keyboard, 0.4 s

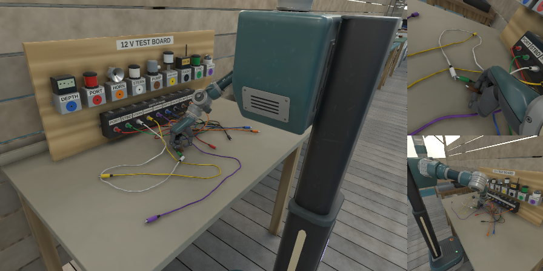R -64 551 936, 8 97 -23, -93 -1 -37, 4, tips 17 32 106, 18 59 107, 6 43 73, -10 40 65, -22 39 59. Base. Camera 557, 2 46 89, 100 -5 0

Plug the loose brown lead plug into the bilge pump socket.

> a1 f7 s1 z14 thumb 0 -6 2 index -2 13 2 middle 0 -1 0
